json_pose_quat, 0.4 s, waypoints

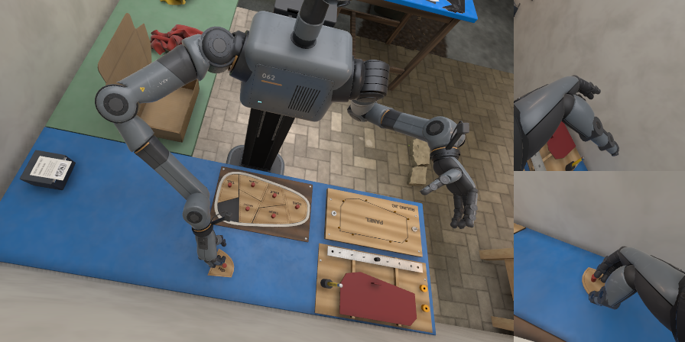R 569 -99 84, -7 40 -91, 100 2 -7, 29, tips 17 24 124, 26 69 124, 6 70 125, -13 40 66. L 394 426 460, 85 -52 -11, -52 -85 2, 96, tips 17 13 122, 29 -106 123, 6 -107 125, -18 -107 121. Base. Camera 625 -86 992, -39 6 -92, -16 98 13
{"right": {"position": [0.569, -0.099, 0.084], "rotation": [0.172, -0.689, -0.694, -0.121], "gripper": 0.029, "thumb": [0.017, 0.024, 0.124], "index": [0.026, 0.069, 0.124], "middle": [0.006, 0.070, 0.125], "ring": [-0.013, 0.040, 0.066]}, "left": {"position": [0.394, 0.426, 0.460], "rotation": [0.188, 0.718, -0.196, 0.641], "gripper": 0.096, "thumb": [0.017, 0.013, 0.122], "index": [0.029, -0.106, 0.123], "middle": [0.006, -0.107, 0.125], "ring": [-0.018, -0.107, 0.121]}, "base": [0.000, 0.000, 0.000]}

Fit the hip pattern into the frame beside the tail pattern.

{"right": {"position": [0.605, -0.119, 0.092], "rotation": [0.170, -0.750, -0.606, -0.205], "middle": [0.006, 0.069, 0.125], "ring": [-0.013, 0.040, 0.067]}}
